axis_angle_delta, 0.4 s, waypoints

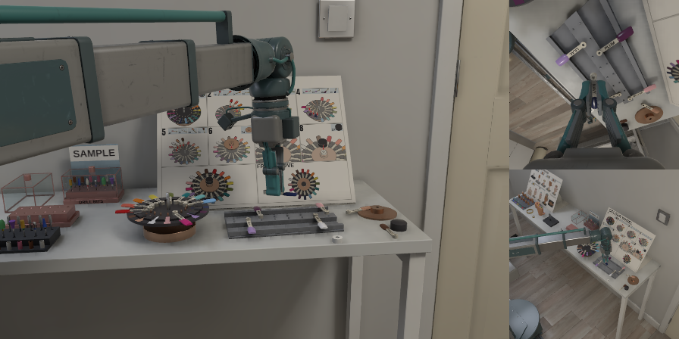R 642 -434 83, -3 -5 -100, 87 -50 0, 6. Base. Camera -156 -327 323, 96 -9 -25, -9 -100 -1

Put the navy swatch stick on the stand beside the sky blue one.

position: 0.7 11.8 1.2; rotation: -0.08 0.03 1.00 28.5; gripper: 0.4
